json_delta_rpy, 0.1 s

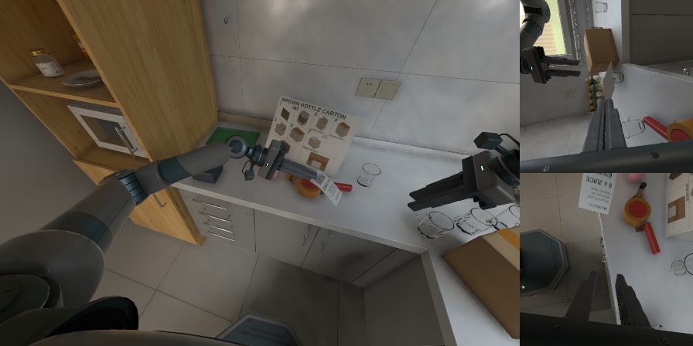R 513 -340 277, 16 39 -91, 92 -39 0, 32. L 569 -65 255, 1 -95 -31, -5 31 -95, 0. Base. Head 12 46. Camera 134 15 696, 68 14 -72, 21 -98 0

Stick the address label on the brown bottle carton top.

{"left": {"position": {"x": -0.2, "y": -8.5, "z": 2.3}, "rotation": {"roll": -1.3, "pitch": -0.9, "yaw": 0.4}}}
